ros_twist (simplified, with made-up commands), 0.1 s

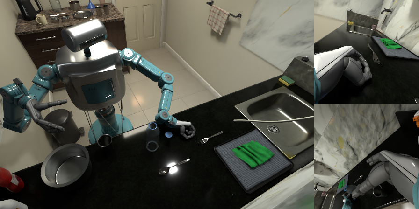R 528 -177 339, 29 94 -15, 88 -33 -34, 96, tips 15 -12 123, 21 106 124, 4 106 125. L 693 410 5, 81 13 -57, 17 -99 0, 0, tips 17 -39 106, 19 -51 107, 7 -44 68. Camera 1071 -32 877, -60 31 -74, 43 90 3

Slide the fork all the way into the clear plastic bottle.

right_twist: {linear: {x: 0.000, y: 0.000, z: 0.000}, angular: {x: 0.00, y: 0.00, z: 0.00}}
right_gripper: {position: 0.096}
right_thumb: {thumb_x: 0.000, thumb_y: 0.000, thumb_z: 0.000}
right_index: {index_x: 0.000, index_y: 0.000, index_z: 0.000}
right_middle: {middle_x: 0.000, middle_y: 0.000, middle_z: 0.000}
left_twist: {linear: {x: 0.002, y: 0.001, z: 0.005}, angular: {x: 0.00, y: 0.00, z: -0.04}}
left_gripper: {position: 0.000}
left_thumb: {thumb_x: 0.000, thumb_y: 0.000, thumb_z: 0.000}
left_index: {index_x: 0.000, index_y: 0.000, index_z: 0.000}
left_middle: {middle_x: 0.000, middle_y: 0.000, middle_z: 0.000}
